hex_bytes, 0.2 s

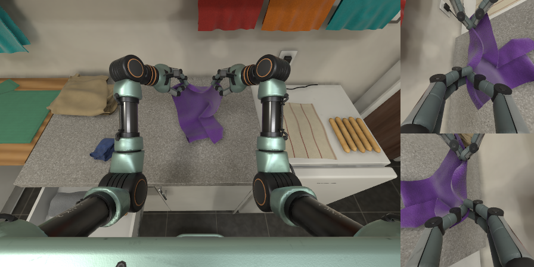R 61 457 530, -56 64 52, 0 -63 77, 0, tips 0 -8 146, 12 1 147, -12 4 147. L -63 456 530, 56 64 53, 0 64 -77, 0, tips 0 8 144, 12 1 144, -12 -6 146. Base. Head 0 56. Camera 829, 0 83 55, 100 0 0

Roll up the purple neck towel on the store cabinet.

8777FF7457F183C7E9FFF80080080080080080080080080087380F74381583D81BFFF800800800800800800800800800800800800800800
